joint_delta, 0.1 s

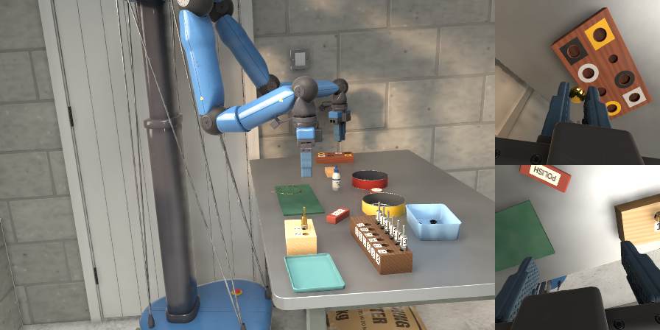R joints 24 1 113 0 -114 -24, 396 -354 974, 0 0 -100, 0 -100 0, 94. L joints 21 25 66 0 -91 -65, 552 396 897, 1 -1 -100, -69 -72 0, 19. Torso joints 801. Base. Camera 386 -1637 1340, -12 96 -26, 99 11 -6

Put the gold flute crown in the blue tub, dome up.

R507506488503503494500 L493502499496499507481 B512481472
